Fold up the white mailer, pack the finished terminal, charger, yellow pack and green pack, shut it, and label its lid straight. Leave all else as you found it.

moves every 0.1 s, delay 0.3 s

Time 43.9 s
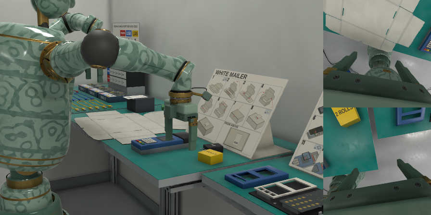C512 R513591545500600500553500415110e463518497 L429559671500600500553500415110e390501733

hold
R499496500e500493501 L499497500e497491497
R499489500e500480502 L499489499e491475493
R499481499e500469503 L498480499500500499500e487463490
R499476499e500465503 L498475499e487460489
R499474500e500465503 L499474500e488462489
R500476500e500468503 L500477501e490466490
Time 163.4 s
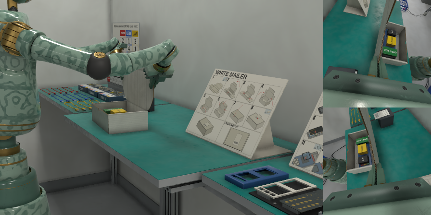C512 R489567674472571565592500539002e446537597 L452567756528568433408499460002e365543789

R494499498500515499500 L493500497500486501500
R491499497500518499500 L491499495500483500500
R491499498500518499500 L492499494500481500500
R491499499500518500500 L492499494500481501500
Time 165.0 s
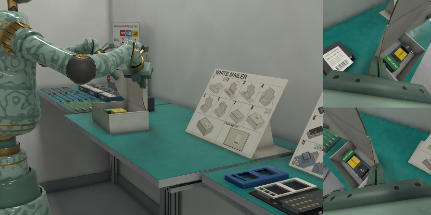C512 R481567674518571568597500474002e435538574 L445567751564569465453499412002e344546797

R477503503500489500500 L497498491500483501500
R483502502500488500500 L498498490500483501500
R489501502500487501500 L498499489500483500500
R492500503500488501500 L499499489500483500500
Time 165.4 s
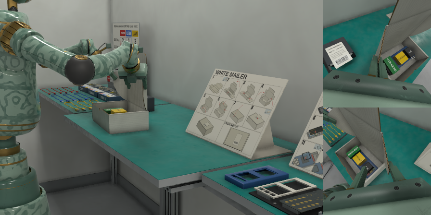C512 R473568675511571570599500485060e434538573 L444567748569569478470499405002e344547796

R493500504501488500500 L500499489500483500500
R494500504501488500500 L501498489500483500500
R495499504500488500500 L501498489499483500500
R496499505500489500500 L501499489499483500500e526505482
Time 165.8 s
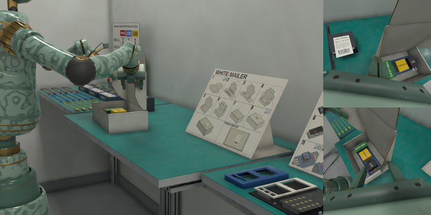C512 R469568676498571570600500503060e435539574 L443567744572569499498500400002e350550793

R496499505500490500500 L501499489500483500500e526505480
R494500504500491500500 L500500488501484497500e522508478
R492502502500492500500 L498501488502485495500
R490504501500493500500 L495503488503487492500
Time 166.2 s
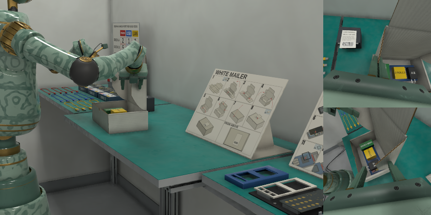C512 R467569678487571569598500519060e437540578 L444567741570569519526500403002e361554785

R489505501500495500500 L494505487503489490500
R488506499 L491507488504492487500
R486507497 L489508489505496486500
R486508496 L488510491506499486500e492506501
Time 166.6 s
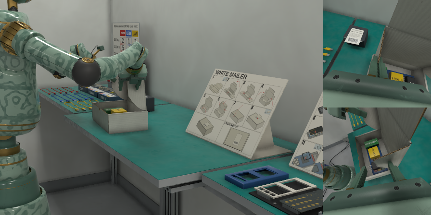C512 R464570678479571567596500530060e438541580 L443568736569562538548499412002e369559775

R487510496 L488511492507501486500e493502505
R488511496 L489512493507501486500e493502505
R489511496 L489513493507501486500
R490512495 L490514494508502486500
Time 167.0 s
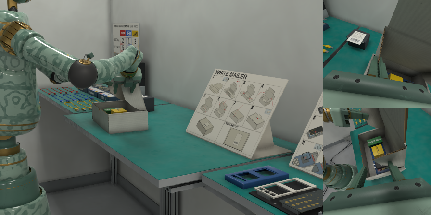C512 R458573677479571567595500531060e436542578 L439572733577543547554494416002e366566771

R490513495 L490514495509504486500
R491512495e495500494 L492513496509505488500
R494509496 L493511497508504491500
R497505498 L496506497505503495500
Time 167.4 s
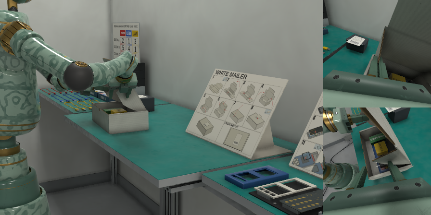C512 R454579675479571567595500531060e433544574 L435578732584520550552491415002e363567772

L498502498
L499500498501501499500
R499499500
hold
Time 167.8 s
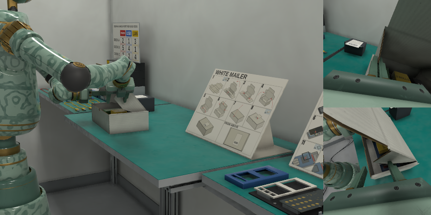C512 R452582674479571567595500531060e431544572 L433582731588507548548493413002e361567773

R500498498
R503491489500499500500
R507482479499499499500
R509475480493499497500
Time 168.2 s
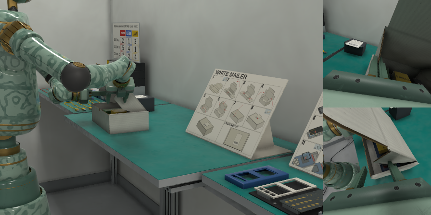C512 R452582673479571567595500531060e431544572 L433582731588506548548493413002e361568773

R508473486487498496500
R507473494484498494500
R506475498483498494500
R506476498482498494500
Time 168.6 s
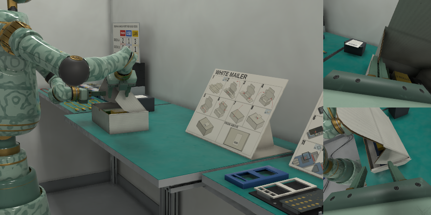C512 R455574666480576562595499532060e431539569 L432582731588506547548493412002e361567773

R506475498483498493500
R506475498483498493500
R506475499483498494500
R506474502483498493500
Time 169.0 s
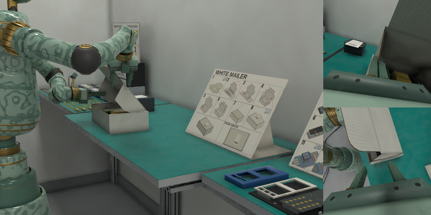C512 R458563665486591540594499535060e439530576 L432582731588506547548493412002e361567773

R503474506483499493500
R497476518485499494500
R492480530487498496500
R486488540492499498500
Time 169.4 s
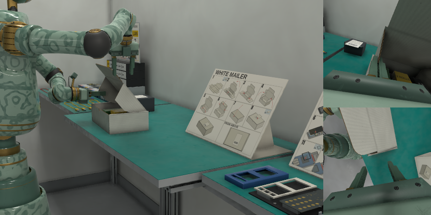C512 R460552666495599516593499538060e446519588 L432582731588506547548493412002e361567773

R482495546
R480499548
R480499549
R480499549e496498547
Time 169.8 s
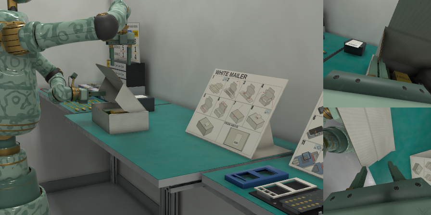C512 R456544680500600499592500539060e450505607 L432582731588506547548493412002e361567773

R481501547e494503544
R484508539
R487516528
R490521513
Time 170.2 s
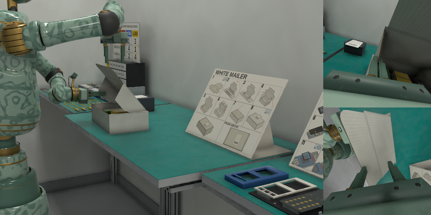C512 R447544701500600499592501539060e450502628 L432582731588506547548493412002e361567773

R491523501
R491524496
R492526496
R495528498
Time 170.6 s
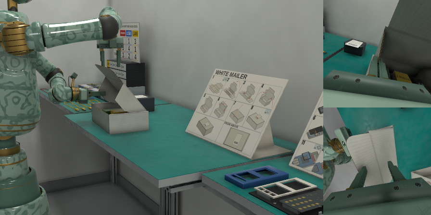C512 R442551711500600499592500539060e447506640 L432582731588506547547493412002e361568773

R500528499501500498500
R504525502503500494500
R508521503505500491500
R506513502504500493500
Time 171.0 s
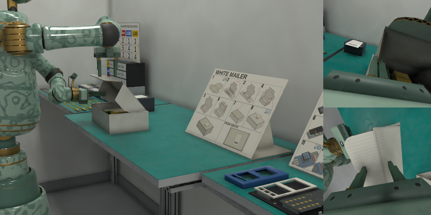C512 R439561710499600499592501539061e448513639 L432582731588506547548493412002e361568773

R503506500
hold
hold
L500499500500501500526
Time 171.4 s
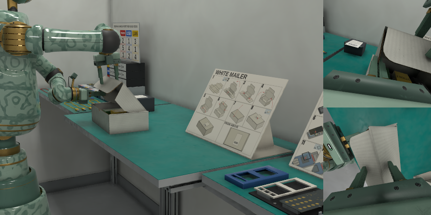C512 R441568711508600504592491539060e449518638 L432582731588505547548493412002e361568773

hold
L500499499500500500500
hold
L499501499
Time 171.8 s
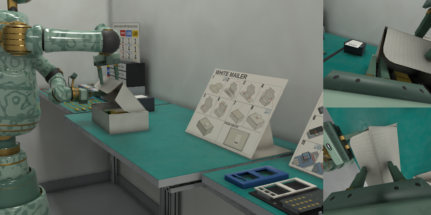C512 R441568711508600504592491539060e449519638 L432582731588505547547493412023e361567773

L491502496500503500500
L482504492500506500500e494498506
L478505491500508500500e494496508
L479505494500508500500e493494511
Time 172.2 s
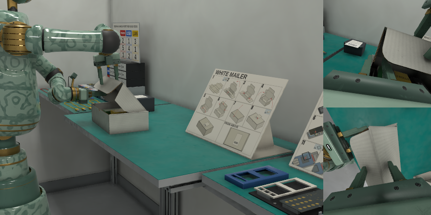C512 R440568711508600504592491539060e449519638 L432582730588505546547493412028e361568773

L483502509500507500500e488488520
L487498525501506500500e480480530
L491497538505506502500e479468537
R502503500500500499500 L494497543511506503500e478462536
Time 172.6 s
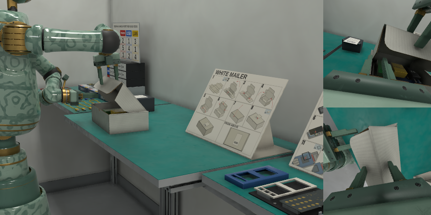C512 R440568711508600504592491539060e449519638 L423584728593505536536493407028e358566777

R503510499501500497500e500511498 L502498538518504504500e484468526
R504518499502500495500 L509499528522502505500
R504522499503500494500 L511500520521501505500
R503522499503500494500 L511500515519501505500
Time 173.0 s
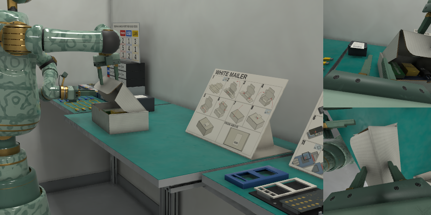C512 R441569711509600504592490539060e449519638 L419583744596505528528506404028e349553791

R501522498503500492500 L510501513518501505500
R499521498504500489500 L510501513517501504500
R497520497505500487500 L510500513517501504500e500492503
R496520497506500487500 L510500513517501504500e497494503
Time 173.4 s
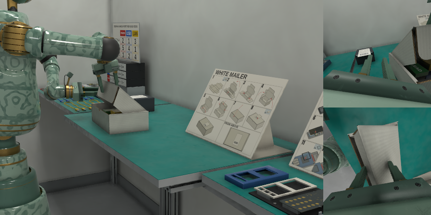C512 R441578711517598508590482539060e448526637 L424583753596503527524537410028e348545796

R496518497506501487500 L509500513517501504500e496496502
R496515497506501488500 L509500512516501503500e497496502
R497509498504500493500 L505500507510500502500e498499501
L501500502
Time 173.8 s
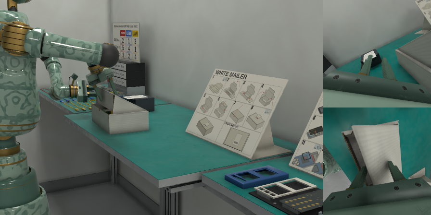C512 R439585710536592515585461537061e448531635 L428583759596502527520561423028e349541797

R500501499500500500500
hold
R499500499500500500524 L501499501501500500500
R492500496499500502500 L504500505507501502500
R484501493498500504500 L508500510514501503500e497497502
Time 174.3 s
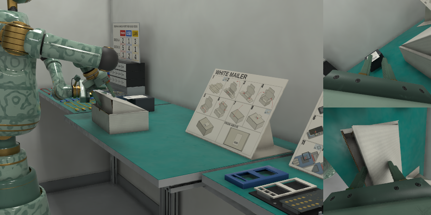C512 R438588709544588519581452534061e447535635 L430584761596501527518570431028e348540798

R482502492498500504500 L509500513517501504500e495499502
R481505492498500505500 L509501513517501504500e496497502
R484511493497500506500 L509500513517501504500e500494502
R487516494497500507500 L509500512517501504500e500495502
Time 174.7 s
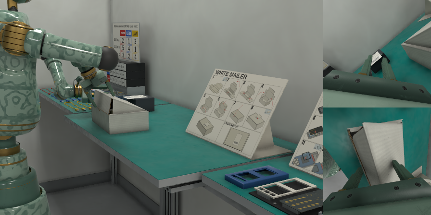C512 R433589707541590518582456535085e447534635 L433584765597501526514582444028e347539799

R490518496498500506500 L509501512517501504500e499497501
R493517497499500504500 L509500513518501504500e500496501
R496514498 L508500513517501504500e501496501
R497511499 L509500513517501504500e500497501
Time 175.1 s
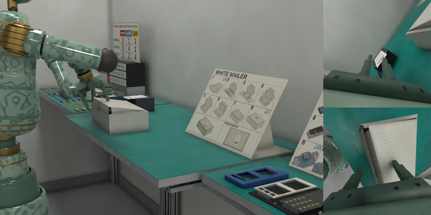C512 R428594705534593514585463537085e447536635 L437584770597500525509593464028e347538799

R499506500 L509500512516501504500e501497500
R499500500 L507500511514501503500e501498500
R500486499 L504500506509500502500e501499500
R502472499500501501500
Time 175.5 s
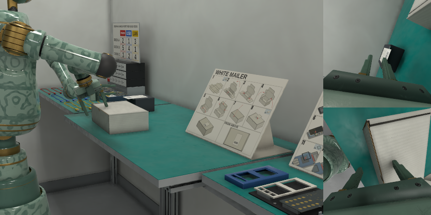C512 R427599704532594514586465537085e445541634 L441584776597500523502599489028e347536800

R508465496500505502500
R515464492499509504500
R521473489499512506500 L500500500
R525484488500514507500e505489482
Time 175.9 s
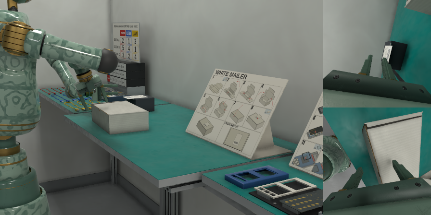C512 R427592704531594514587466535085e446537635 L442584778597500523500600500028e347535800

R527489487500515507500e504494481
R527490487500516507500e503493483
R526490487500516507500e502492484
R526490487500516507500
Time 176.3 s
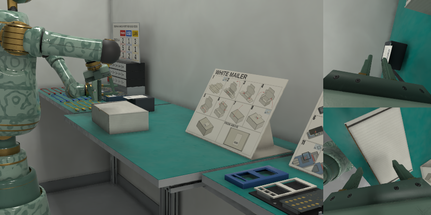C512 R437581699524597508595475518085e450527629 L443584778597500523500600500028e347535800

R526490487499515507500
R526490488499515507500
R526490488500515506500
R526490488500516507500
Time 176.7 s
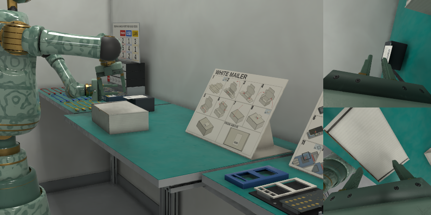C512 R449577694515599503599486495085e451524621 L442584778597500523500600500028e347535800

R525490488500515507500
R521491490500513505500
R513495494500507503500
R504498498500502501500
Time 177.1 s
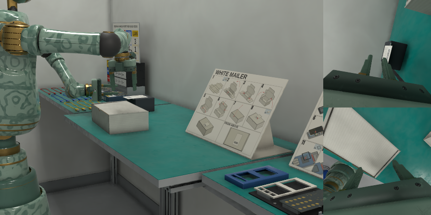C512 R460573688504600500596496471085e451520617 L443584778597500523500600500028e347535800

hold
hold
hold
L503513501
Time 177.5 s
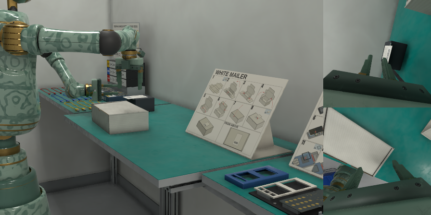C512 R465571686500600500593501463085e452519615 L443584778597500523500600500028e347535799

L507526503
L512526504
L517519505
L519510506
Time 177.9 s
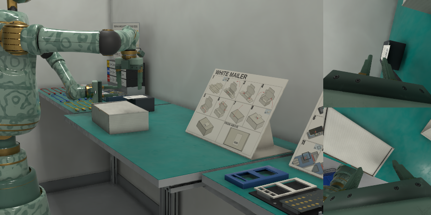C512 R465571686500600500593500463085e451519615 L444588779597500523500600500028e348537799

L519503505
L512500503
hold
hold
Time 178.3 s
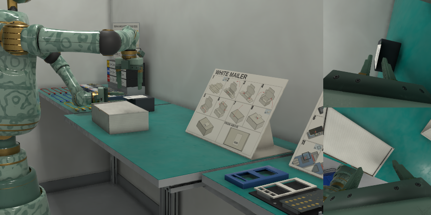C512 R465571687500600500593500463085e452519615 L451595781597500523500600500028e354543795

hold
R500499500500500500460 L499499500500500500472
R500499500500500500460
R499499500500500500460
R499500499500500500460
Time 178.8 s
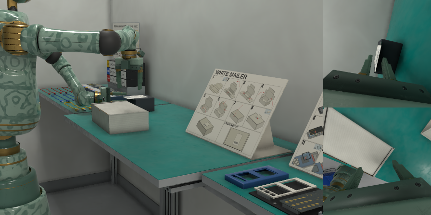C512 R465571687500600500593500463085e452519615 L453595782597500523500600500028e356543794

R500500499500500500467
hold
L499498499
R499499500 L493491498e497492505
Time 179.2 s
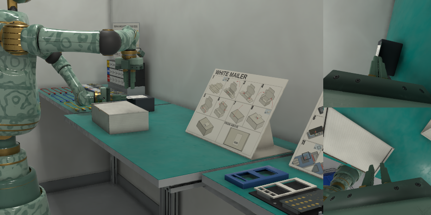C512 R465571687500600500593500463002e451519615 L453595782597500523500600499000e356543794

L486484494
L483479480500501501500
L488477467500501501500
L492478457499501502500e504496500
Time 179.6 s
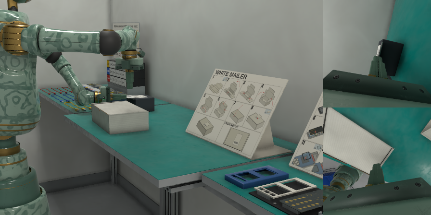C512 R465571687500600500593500463000e452519615 L453594782597500523500600499000e355541794

L495479451499501503500e510499496
L496479449499501502500e513503493
R499500502500501499500 L495480449498501502500e516506490
R497503511500506500500 L495481448498502502500e519509488
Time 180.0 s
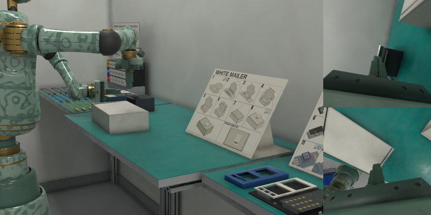C512 R465571687500600500593500463000e452519615 L447585769597503522497600499000e353538797

R496507521500511500500 L495483448499502503500e521513484
R495508528500514500500 L495487448499501503500e522518478
R494508531500516500500 L495490446498501502500e524522472
R494509531500516500500 L494497446498501502500e523527467
